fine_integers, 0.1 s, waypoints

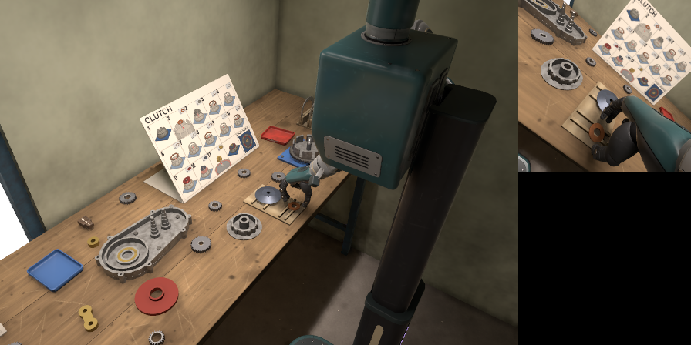R 282 -192 43, 0 0 -100, 100 8 0, 48, tips 15 15 124, 23 78 125, 7 78 125, -10 40 66, -21 39 59. Base. Camera -150 643 861, 45 -66 -61, -82 -58 2
28230,-19172,4304,-21339,-23030,33,4780,1528,1528,12430,2331,7778,12534,650,7840,12531,-1014,3996,6598,-2115,3887,5929,0,0,0

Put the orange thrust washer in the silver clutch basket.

28389,-19274,3784,-21490,-22884,51,4783,1526,1552,12430,2331,7735,12531,652,7823,12528,-1036,4048,6607,-2085,3891,5933,-42,38,2
